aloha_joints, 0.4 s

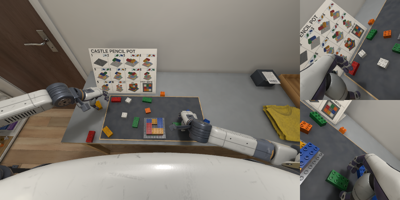R joints 14 55 -64 132 -2 -76 79, 356 -189 60, 0 0 -100, 100 -6 0, 54, tips 15 12 124, 24 82 125, 6 81 125, -10 40 66, -21 39 60. L joints 52 75 -79 121 55 -38 22, 451 260 141, 0 0 -100, -82 57 0, 54, tips 15 -12 125, 24 -81 126, 7 -82 125, -10 -40 66, -21 -39 59. Torso joints 759. Base. Head -1 58. Camera 119 -1 696, 53 -1 -85, -2 -100 0
[0.905, 1.302, -1.375, 2.108, 0.952, -0.665, 0.379, 0.56, 0.015, -0.012, 0.125, 0.024, -0.081, 0.126, 0.007, -0.082, 0.125, -0.010, -0.040, 0.066, -0.021, -0.039, 0.059, 0.237, 0.952, -1.119, 2.305, -0.041, -1.330, 1.375, 0.56, 0.015, 0.012, 0.124, 0.024, 0.082, 0.125, 0.006, 0.081, 0.125, -0.010, 0.040, 0.066, -0.021, 0.039, 0.060, 0.759, 0.000, 0.000, 0.000, -0.020, 1.010]

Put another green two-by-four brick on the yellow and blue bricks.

[0.905, 1.302, -1.375, 2.107, 0.953, -0.665, 0.378, 0.57, 0.015, -0.012, 0.125, 0.024, -0.081, 0.126, 0.007, -0.082, 0.126, -0.010, -0.040, 0.066, -0.021, -0.039, 0.059, 0.228, 0.934, -1.126, 2.261, -0.053, -1.303, 1.375, 0.46, 0.015, 0.017, 0.124, 0.024, 0.077, 0.125, 0.006, 0.076, 0.125, -0.010, 0.040, 0.066, -0.021, 0.039, 0.060, 0.759, 0.000, 0.000, 0.000, -0.020, 1.010]
